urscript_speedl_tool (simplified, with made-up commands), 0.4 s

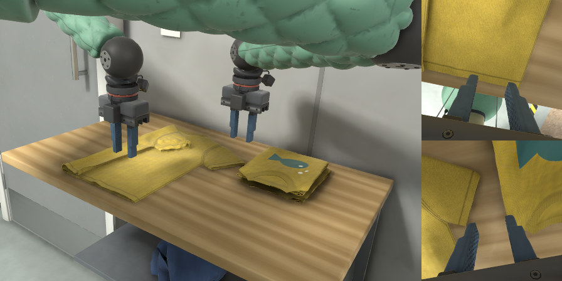R 97 356 940, -1 100 0, 83 0 -56, 35. L -179 363 831, 0 100 0, 83 1 -56, 36. Base. Camera 1283, 2 37 93, 100 -5 0

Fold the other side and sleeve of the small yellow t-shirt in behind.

right: speedl(in_tool([0.091, -0.042, 0.062, 0.07, -0.01, 0.00]), a=5)
right: rq_move(173)
left: speedl(in_tool([-0.038, 0.104, 0.043, 0.07, 0.00, 0.00]), a=5)
left: rq_move(171)
set_base([0.000, 0.000, 0.000])
